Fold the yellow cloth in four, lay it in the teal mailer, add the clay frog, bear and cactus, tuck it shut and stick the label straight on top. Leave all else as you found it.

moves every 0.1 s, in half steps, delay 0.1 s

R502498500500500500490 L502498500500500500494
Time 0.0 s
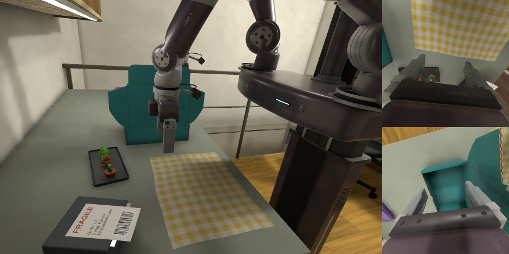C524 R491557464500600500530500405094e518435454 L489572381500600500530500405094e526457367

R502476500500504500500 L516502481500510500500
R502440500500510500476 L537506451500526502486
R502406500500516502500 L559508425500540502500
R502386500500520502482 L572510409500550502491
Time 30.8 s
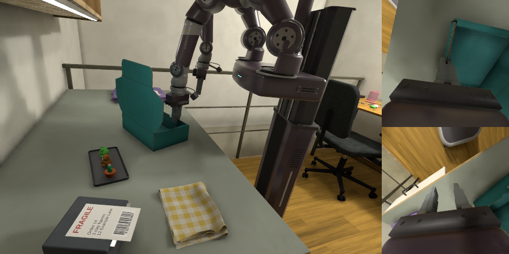C524 R516569522493600500494500400040e523442522 L493589462499600501421500439002e516467451

L499504432498580499500
L489504433498580500500
L479504435496578501500
L472504441496576501500
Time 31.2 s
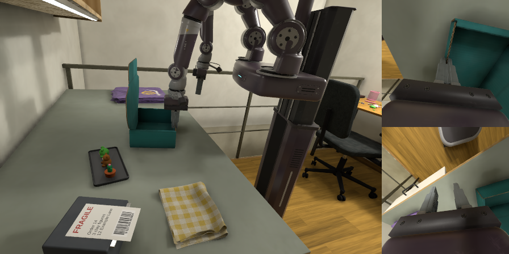C524 R516569522493600500493500400040e523442522 L491589448500600501400500495002e514466441

L466504449498572500500
L462502456499568502500
L458502463499562502500
L458502472499556502500
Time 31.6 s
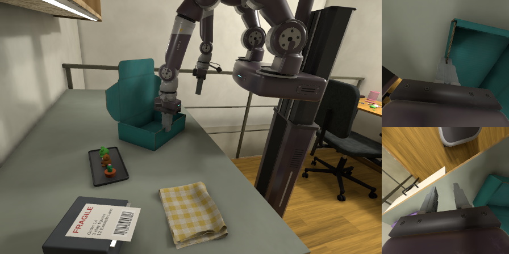C524 R516569522493600500493500400040e523442522 L483590438501600501412500547002e511467433

L462502479499550502500
L467502486499542502515
L481502490499524502500
L493500496499508502522
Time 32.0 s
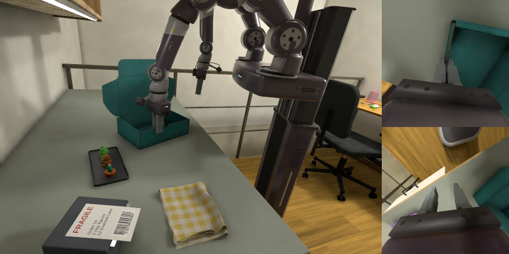C524 R516569522493600500493500400040e523442522 L476590434501600500433500574017e508470430

L500492500
L502486500500500502508
L503464497
L506442490500494500509
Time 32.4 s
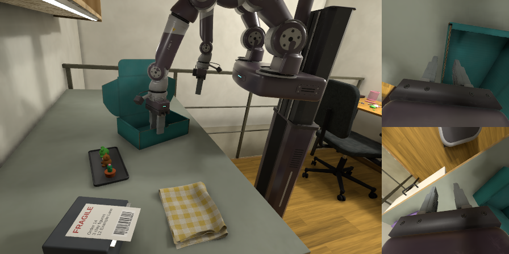C524 R516569522493600500493500400040e523442522 L475589434500600500434500575038e508469430

L518444464500460500500
L533460434500424500508
L544474412500402500500
L547484403500394500509
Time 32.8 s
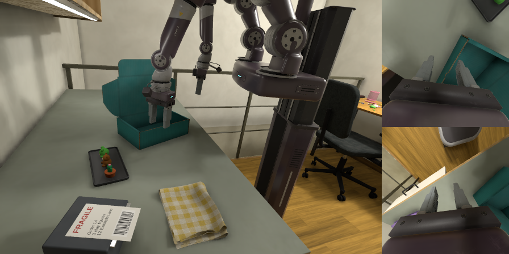C524 R516569522493600500494500400040e523442522 L479577424499600501410499545055e513459425

L547494401500390500500
L549502401498388500505
L547510403498390500500
L546520406498390500505
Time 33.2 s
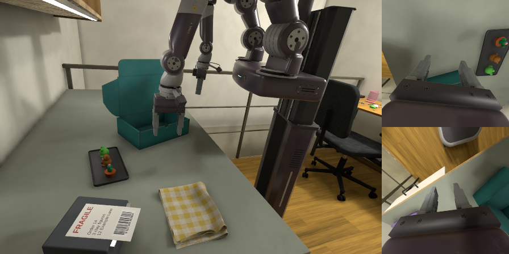C524 R516569522493600500494500400040e523442522 L489577402498600500407498464069e518455411

L546530408498390499500
L544538408498390499505
L545544410498390499500
L544546412496392499503
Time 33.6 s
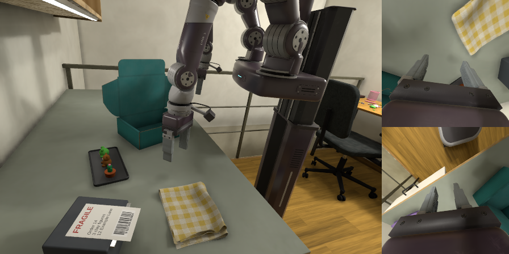C524 R516569522493600500493500400040e523442522 L498584382499600499463499407079e521460396

L540542422496404499500
L533534436496422501500
L519518462498454500500
L507506488498484500500
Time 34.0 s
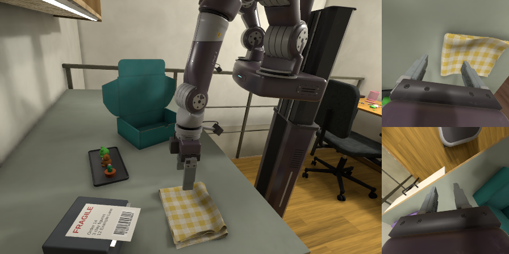C524 R516569522493600500493500400040e523442522 L504592368501600498523498403082e524469384

hold
hold
hold
hold
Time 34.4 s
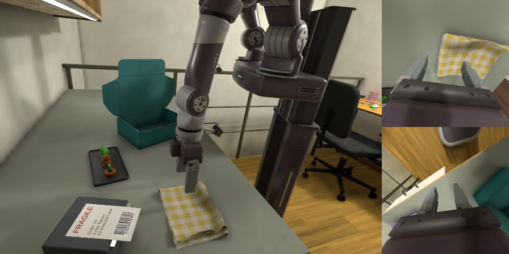C524 R516569522493600500493500400040e523442522 L505593366501600497530497405082e525470383

L502496501
hold
hold
hold
L500518498
